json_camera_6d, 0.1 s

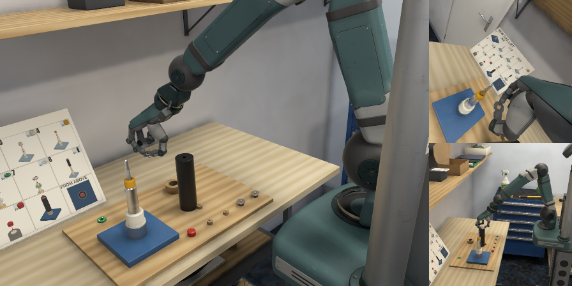R -154 30 959, 5 90 43, -89 -15 42, 9, tips 17 29 107, 18 63 108, 6 44 65. Base. Camera 665, -5 -90 -43
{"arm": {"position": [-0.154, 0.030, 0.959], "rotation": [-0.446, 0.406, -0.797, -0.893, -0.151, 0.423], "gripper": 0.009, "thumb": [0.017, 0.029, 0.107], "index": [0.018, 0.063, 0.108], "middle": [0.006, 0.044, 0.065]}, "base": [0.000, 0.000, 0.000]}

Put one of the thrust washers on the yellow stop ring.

{"arm": {"position": [-0.191, 0.023, 0.939], "rotation": [-0.400, 0.410, -0.820, -0.915, -0.132, 0.381], "gripper": 0.000, "thumb": [0.017, 0.031, 0.105], "index": [0.018, 0.059, 0.106], "middle": [0.006, 0.044, 0.065]}, "base": [0.000, 0.000, 0.000]}
